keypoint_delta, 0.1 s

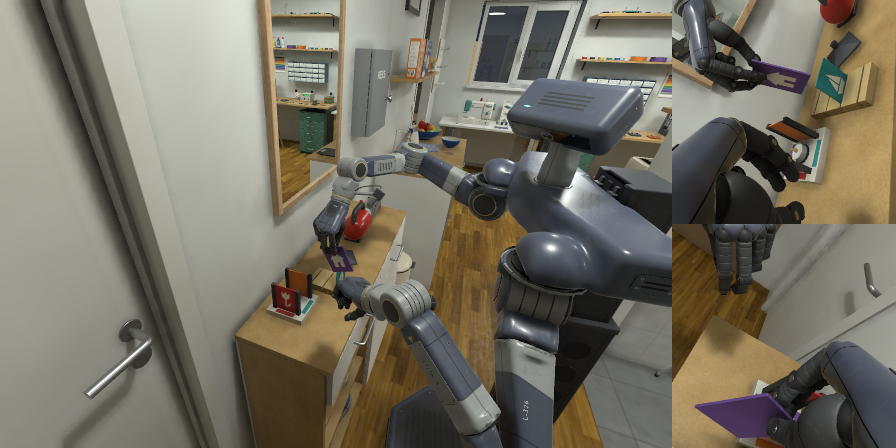R 7 501 736, 0 100 5, -53 4 -85, 0, tips 15 39 124, 24 52 126, 6 54 125, -10 43 57, -22 41 52. L 43 546 542, -36 92 16, 25 26 -93, 16, tips 15 -31 124, 24 -62 125, 6 -62 125, -10 -40 66, -22 -39 59. Base. Camera 712, 2 49 87, 100 -3 0

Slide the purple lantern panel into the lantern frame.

R489496492503498509498500512t501508498i499495498m499496498r500500500l501500501 L500500500t500500500i500500500m500500500r500500500l500500500 B500500500
